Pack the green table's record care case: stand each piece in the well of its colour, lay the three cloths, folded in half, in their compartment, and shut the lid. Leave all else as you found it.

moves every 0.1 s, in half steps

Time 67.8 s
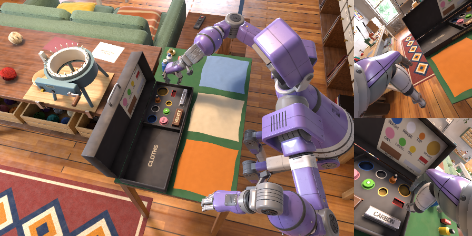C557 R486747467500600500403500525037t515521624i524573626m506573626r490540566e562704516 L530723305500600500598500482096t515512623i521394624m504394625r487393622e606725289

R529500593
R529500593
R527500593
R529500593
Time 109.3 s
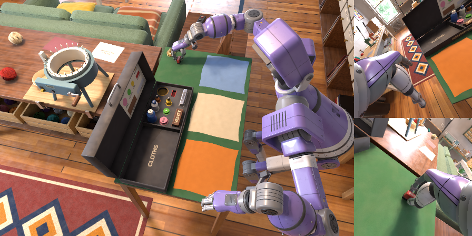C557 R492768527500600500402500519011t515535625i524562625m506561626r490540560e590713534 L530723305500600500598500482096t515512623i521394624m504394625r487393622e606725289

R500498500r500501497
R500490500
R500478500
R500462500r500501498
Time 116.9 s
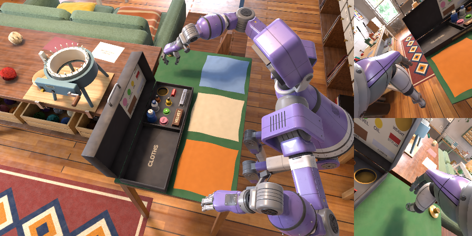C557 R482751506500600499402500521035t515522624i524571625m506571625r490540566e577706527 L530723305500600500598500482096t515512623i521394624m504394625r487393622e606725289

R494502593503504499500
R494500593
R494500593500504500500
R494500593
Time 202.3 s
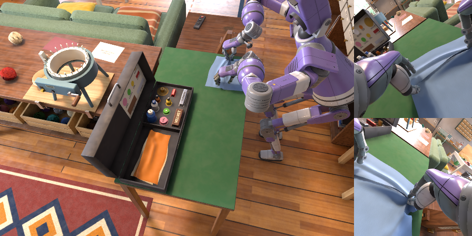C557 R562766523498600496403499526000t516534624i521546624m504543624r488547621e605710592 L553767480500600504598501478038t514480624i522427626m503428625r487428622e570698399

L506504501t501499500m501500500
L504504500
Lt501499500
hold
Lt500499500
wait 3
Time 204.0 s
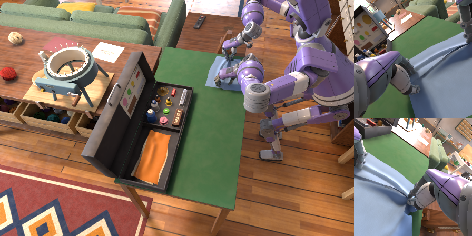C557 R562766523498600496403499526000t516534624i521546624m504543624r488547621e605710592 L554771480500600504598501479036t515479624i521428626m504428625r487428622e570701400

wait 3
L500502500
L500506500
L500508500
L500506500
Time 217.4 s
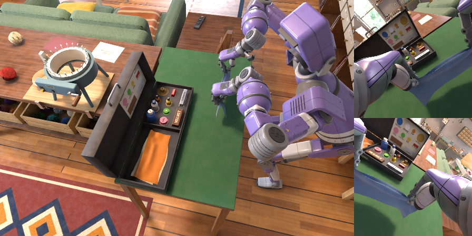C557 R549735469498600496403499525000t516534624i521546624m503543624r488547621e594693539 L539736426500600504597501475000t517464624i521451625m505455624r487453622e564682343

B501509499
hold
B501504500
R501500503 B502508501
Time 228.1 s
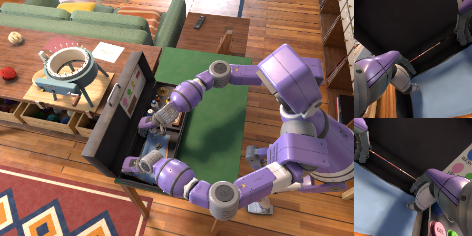C557 R455765397498600496403499525029t515525624i521569625m504568625r488568621e538711442 L444765354500600504597501476029t515475624i521431625m504432625r487431621e528704303

Li500501500
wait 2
R497498501 L497498501
R493496501 L492496503
R488492503 L488492503
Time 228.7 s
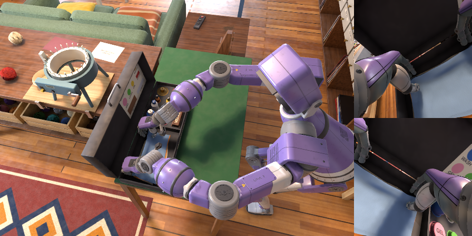C557 R455764397498600496403499525028t515525624i521568625m504568625r488568621e538711441 L444764354500600504597501476028t515474624i521431625m504432625r487431621e528704304

R488488503 L488488503
R490480502 L489480504
R495474502 L492472503
R497468501 L497466501
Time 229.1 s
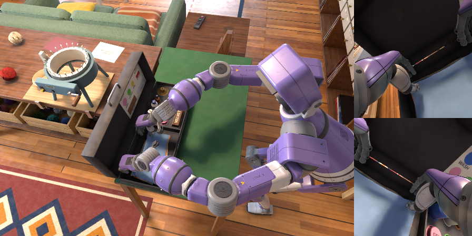C557 R453761397498600496403499525028t515525624i521568625m504568625r488568621e538710439 L442761355500600504597501476028t515474624i521431625m504432625r487431621e527703306

R500462500 L501462498
R505458498 L507460499
R512458497 L512458497
R522464494 L522464494
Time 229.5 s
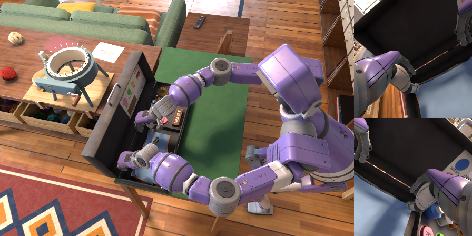C557 R454752397498600496403499525028t515525624i521568625m504568625r488568621e538705440 L443752355500600504597501476028t515474624i521431625m504432625r487431621e528699304

R532472492 L533472490
R539480491 L540482489
R541484492 L542486490
R542488490 L542488490
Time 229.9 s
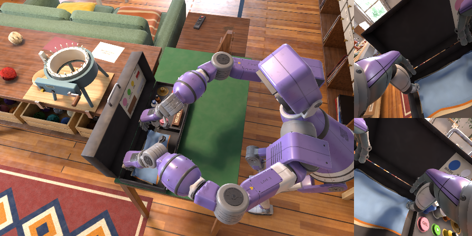C557 R461748395498600496403499525028t515525624i521568625m504568625r488568621e539702446 L450748353500600504597501476028t515474624i521431625m504432625r487431621e533695298

R542488490 L542488488
R540490489 L538488488e523500467
R534492491 L534490491
R527492492 L527492492
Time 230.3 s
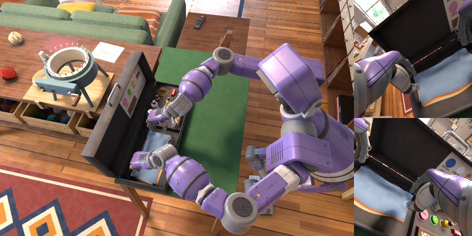C557 R469745393498600496403499525028t515525624i521568625m504568625r488568621e540699450 L458745350500600504597501476028t515474624i521431625m504432625r487431621e537695291

R524494495 L524494495
R517494496 L518496495
R512496497 L512498497
R505498498 L505498498
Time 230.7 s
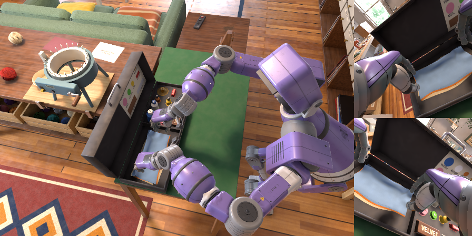C557 R473744392498600496403499525028t515525624i521568625m504568625r488568621e541698451 L462744349500600504597501476028t515474624i521431625m504432625r487431621e540694288

hold
hold
hold
R497488501503498503500i500501500m500501500r500501500 L511496496
R495472507503498508500 L523492488
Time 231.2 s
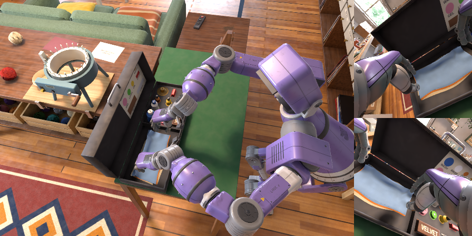C557 R473744392497600496403498525028t515525624i521568625m504568625r488569621e541698451 L463744349501600504597501476028t515474624i521431625m504432625r487431621e540694287

R491454511504500515500 L537488479
R487442514505500518500 L548484475
R485432515506500520500 L556482472498500499500
R481424518507500523500 L560480467
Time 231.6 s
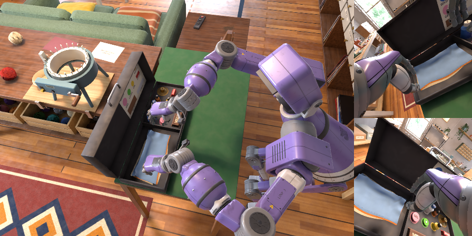C557 R470732395485599500404485524029t515525624i521569625m504569625r488569621e543692453 L473741344500600504597501476028t515474624i521431625m504432625r487431621e547694280

R481424518508500526500 L562480464498502499500
R479422519508500526500 L563480462
R474426519507500525500 L559482460498504499500
R464432521507500525500 L558484458498506499500
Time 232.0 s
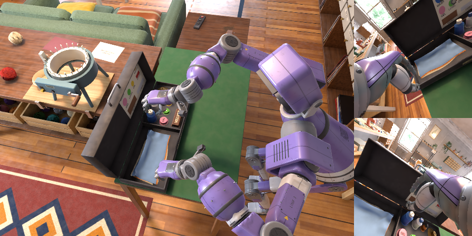C557 R465716399468594506408467523029t515525624i521569625m504569625r488569621e545686454 L485737336500600503597501474028t515474624i521431625m504432625r487431621e559696271

R455442524507502523500 L557484455498510499500
R443448525508502521500 L556484452498510499500
R434458526506500520500 L557484451498510499500
R431470527505500518500 L554486452498512499500
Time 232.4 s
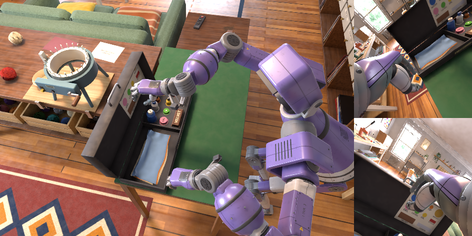C557 R453704405454588511415453521029t515525624i521569625m504569625r488569621e545683452 L497733326500600502595501468028t515474624i521431625m504432625r487431621e571702264

R432476525504500515500 L551488454498512499500
R436480522504500515500 L545488457498510499500
R444484519503500512500 L541490461498508499500
R453488519502500510500 L533490469498508499500
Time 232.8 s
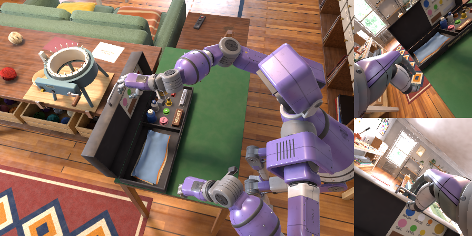C557 R440700410446583513420444520029t515525624i521569625m504569625r488569621e543685447 L507731317500600501592501461028t515474624i521431625m504432625r487431621e582710261

R459488515502500510500 L529492473498506499500
R467490512503500508500 L525494478498506499500
R475494507501500507500 L518496484
R482496505 L512496488e515502496
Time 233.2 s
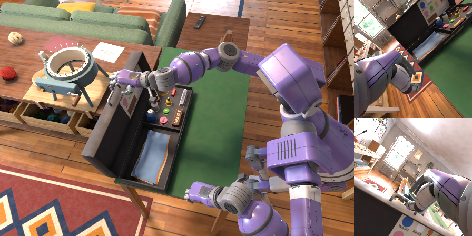C557 R432697412441580515423439519029t515525624i521569625m504569625r488569621e542687442 L513730313499600500590501457028t515474624i521431625m504432625r487431621e586715260

R489498504 L507498494
hold
L500500500500502500500
hold
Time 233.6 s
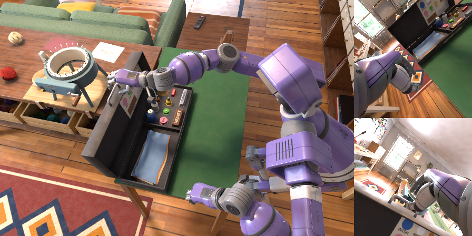C557 R431697413441579514423439519029t515525624i521569625m504569625r488569621e542687441 L513729312500600500590500457028t515474624i521431625m504432625r487431621e588714260

hold
hold
R497504501
R495508502
R493510501
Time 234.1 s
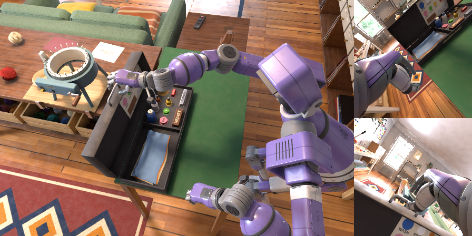C557 R430698413441579514423439519029t515525624i521569625m504569625r488569621e541688441 L513729312500600500590500456028t515474624i521431625m504432625r487431621e588714260

R493508501502502501500
R493510501
R493510501
R494510504
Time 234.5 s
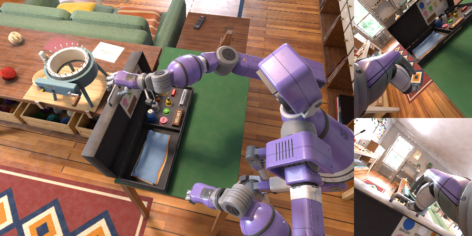C557 R429700413440579516424438519029t515525624i521569625m504569625r488569621e541689439 L513729312500600500590500456028t515474624i521431625m504432625r487431621e588714260

R494510504
R492510503
R493508501
R493508501
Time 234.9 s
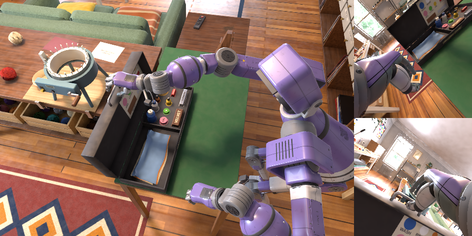C557 R427702414440579516424438519029t515525624i521569625m504569625r488569621e540690438 L513729312500600500590500456028t515474624i521431625m504432625r487431621e588714260

R493510501
R493510501
R492510503
R492510503
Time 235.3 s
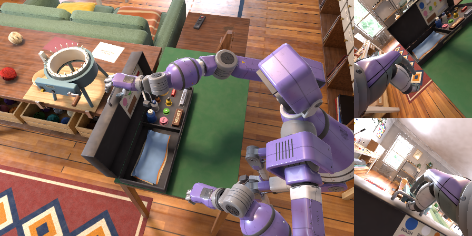C557 R426704414440579516424438519029t515525624i521569625m504569625r488569621e540692437 L513729312500600500590500456028t515474624i521431625m504432625r487431621e588714260

R494510504
R495508502
R495506502
R496504500
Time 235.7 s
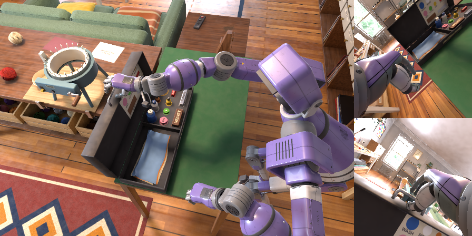C557 R424705415440579516424438519029t515525624i521569625m504569625r488569621e540693436 L513729312500600500590500456028t515474624i521431625m504432625r487431621e588714260

R498502499
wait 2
Rt500502500i500497500m500498500r500498500
Rt500504500i500495500m500496500r500495500
Ri500495500m500496500
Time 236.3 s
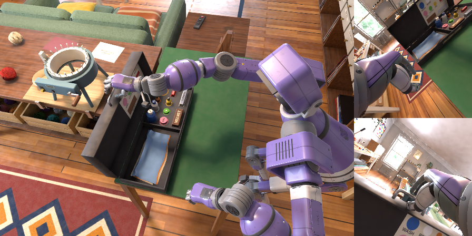C557 R424706415440579516424438519026t515527624i521567625m504568625r488568621e540693435 L513729312500600500590500456028t515474624i521431625m504432625r487431621e588714260

Rt500504500i500495500m500495500r500495500
Rt500503500i500495500m500495500r500495500
Rt500503500i500495500
Rt500503500i500495500m500495500r500495500
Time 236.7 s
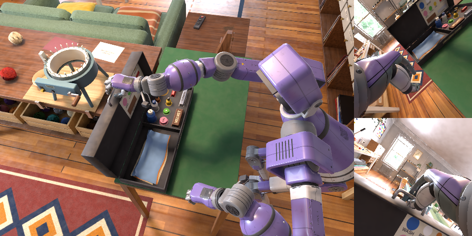C557 R424706415440579516424438519016t515531624i521561626m504562625r488561621e540693435 L513729312500600500590500456028t515474624i521431625m504432625r487431621e588714260

Rt500504500i500495500m500495500r500495500
Ri500494500m500495500r500495500
Rt500504500i500499499m500495500r500495500
Rt500504500i500500499m500501500r500501500
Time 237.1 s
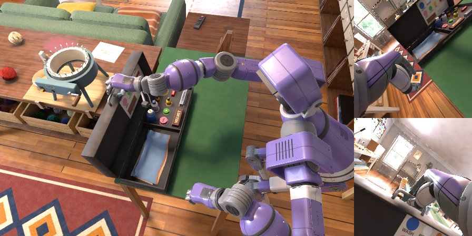C557 R424705415440579516424438519008t515535624i521557626m504558626r488557622e540693435 L513729312500600500590500456028t515474624i521431625m504432625r487431621e588714260

Rt500504500
Rt500503499i500494499m500497499r500498499
Rt501509497i500490498m500493498r500497499
Rt501515494i499486496m500491497r500496498
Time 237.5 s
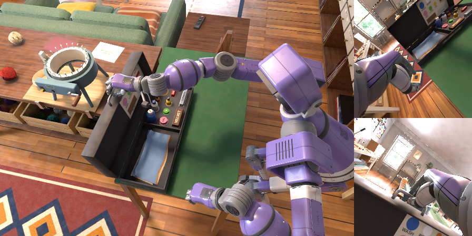C557 R424705415440579516424438519005t515537624i521556626m504557626r488557622e540693435 L513729312500600500590500456028t515474624i521431625m504432625r487431621e588714260

Rt501516493i499487495r500496499
Rt501517493i499487495
Rr500498499
Rr501497499
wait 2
R503500499
R508500497499502502500
R511500496
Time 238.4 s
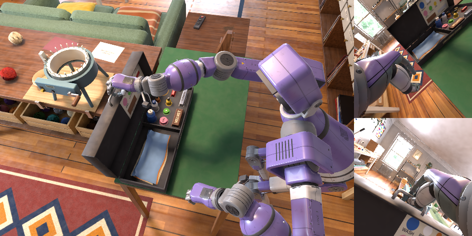C557 R425705415440578516424438520004t515537624i522556626m504556626r488557622e540693436 L513729312500600500590500456028t515474624i521431625m504432625r487431621e588714260

R513500495497500501500
R513500495
R512500497
R512500497
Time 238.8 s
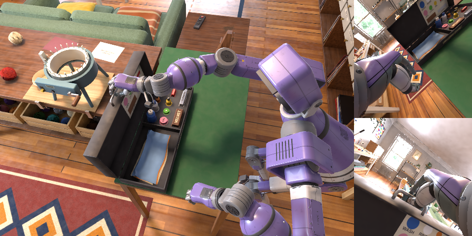C557 R427704414439578515424437520004t515537624i522556626m504556626r488557622e540692440 L513729312500600500590500456028t515474624i521431625m504432625r487431621e588714260

R513500495500500500500
R513500495
R511500496
R511500496
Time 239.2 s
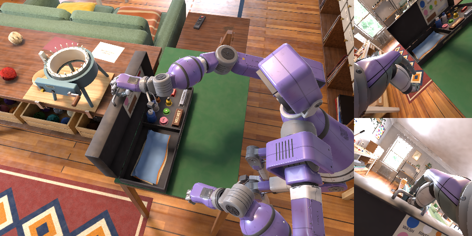C557 R430704413439578516425437519004t515537624i522556626m504556626r488557622e541691442 L513729312500600500590500456028t515474624i521431625m504432625r487431621e588714260

R513500495
R513500495499500502500
R513500495
R512500497
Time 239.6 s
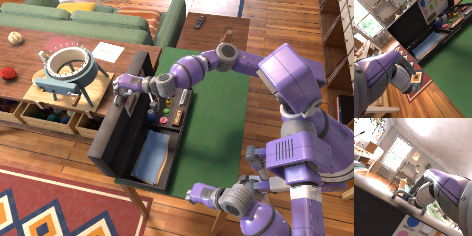C557 R432703413438577516425436519004t515537624i522555626m504556625r488557622e541690445 L513729312500600500590500456028t515474624i521431625m504432625r487431621e588714260

R512500497
R512500497t502517494m501493497r500497499
R513500495
R512500497
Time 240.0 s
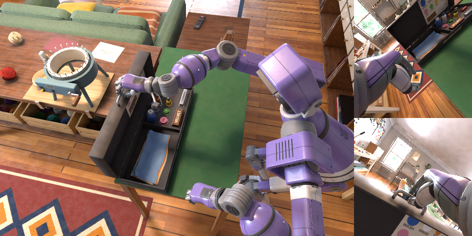C557 R435703412438577516425436519004t515537624i522555626m504556625r488557622e542689447 L513729312500600500590500456028t515474624i521431625m504432625r487431621e588714260

R511502496500500500500
R511502496
R513500495
R513500495499500502500
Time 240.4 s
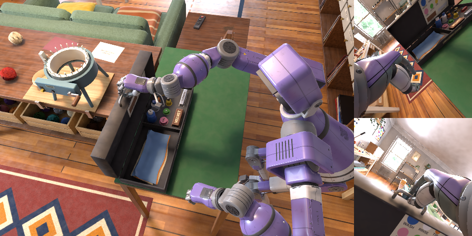C557 R437703412438577516426436519004t515537624i522555625m505556625r488557622e543688449 L513729312500600500590500456028t515474624i521431625m504432625r487431621e588714260

R513500495
R512502497
R511502496
R511500496
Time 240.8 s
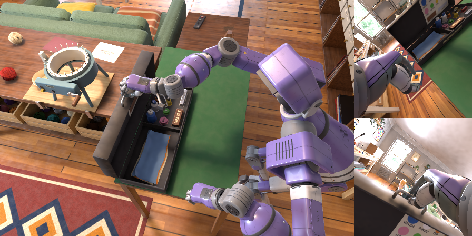C557 R439703411437576516426435519003t515537624i522555625m505556625r488557622e543688450 L513729312500600500590500456028t515474624i521431625m504432625r487431621e588714260

R513500495
R513500495
R512500497
R511500496499500502500
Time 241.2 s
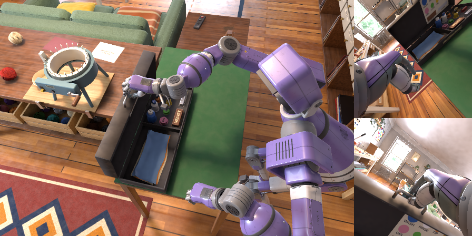C557 R442703410437576516426435519003t515537624i522555625m505555625r488557622e544687452 L513729312500600500590500456028t515474624i521431625m504432625r487431621e588714260

R511500496
R513502495
R511500494
R506500496
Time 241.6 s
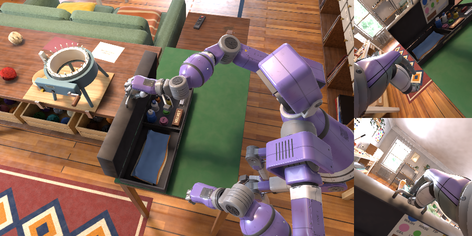C557 R444703410437576516427435519003t515537624i522554625m505555625r488557622e544687453 L513729312500600500590500456028t515474624i521431625m504432625r487431621e588714260

Rt503517494
hold
hold
R508500497502500501500
R518500495
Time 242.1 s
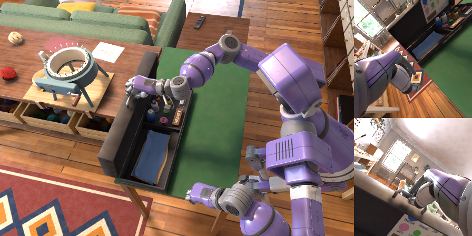C557 R445703409437576516427434519003t515537624i522554625m505555625r488557622e544686454 L513729312500600500590500456028t515474624i521431625m504432625r487431621e588714260

R523502493502500501500
R528502491501500503500
R533504490
R538506488501500503500
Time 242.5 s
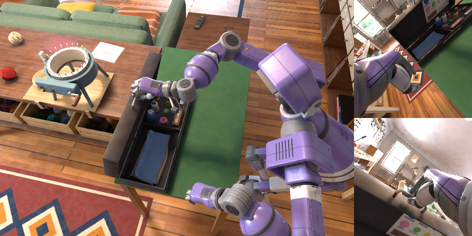C557 R451703408435574517428433518003t515537624i522554625m505555625r488556621e546686456 L513729312500600500590500456028t515474624i521431625m504432625r487431621e588714260

R542508488501500503500
R545510487
R545512487499500502500
R548514486501500503500t504518493m500496498
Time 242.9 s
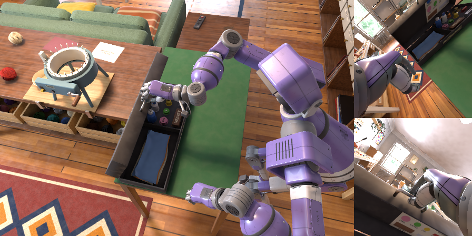C557 R461706405434573517429432518002t515537624i521553625m505554625r488556621e547685459 L513729312500600500590500456028t515474624i521431625m504432625r487431621e588714260

R548516486500502504500
R545516487
R545518487501500503500
R545520487501500503500
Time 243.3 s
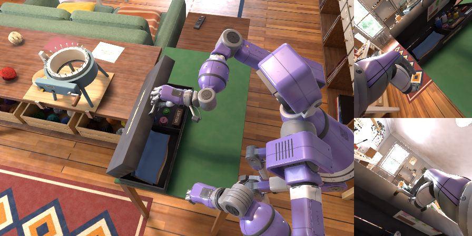C557 R470710403432571518431430517002t516537624i521553625m505554625r488556621e547686461 L513729312500600500590500456028t515474624i521431625m504432625r487431621e588714260

R542522488500500504500
R542522488
R538522488501500503500e500492491
R533520488501500503500e502478486
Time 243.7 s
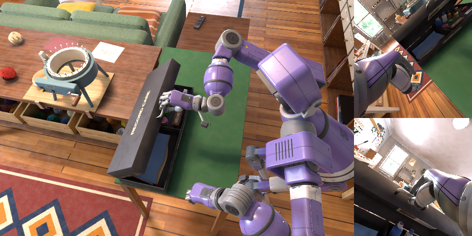C557 R478716401431570518432428517001t516537624i521553625m505554625r488556621e547686461 L513729312500600500590500456028t515474624i521431625m504432625r487431621e588714260

R530518491e501484487
R526516492499500502500e501484487
R521512492e502482486
R518508493501500503500i499492497r500497499e502482486
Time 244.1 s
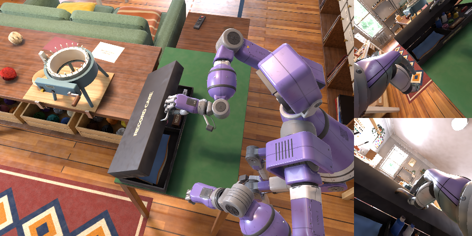C557 R483720400430569518433428517001t516537624i521553625m505554625r488556621e547683458 L513729312500600500590500456028t515474624i521431625m504432625r487431621e588714260

hold
hold
hold
R508498497
R515502496497500501500
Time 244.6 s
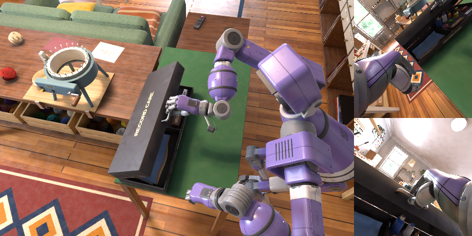C557 R484721400430569518433427516001t516537624i521553625m505554625r487556621e547682457 L513729312500600500590500456028t515474624i521431625m504432625r487431621e588714260

R519508495
R522512494498502504500e497494486
R526518492e498484475
R527522492501500503500e496492479
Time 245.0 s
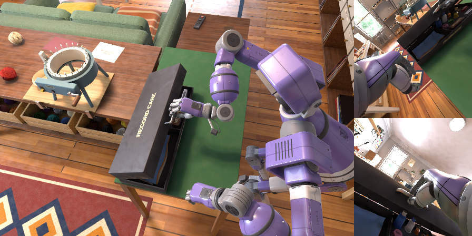C557 R487725399429568518434427517001t516537624i521553625m505554625r487556621e547682455 L513729312500600500590500456028t515474624i521431625m504432625r487431621e588714260

R530528491501500503500
R533532490500500504500
R531534489
R531536489500500504500e488512473
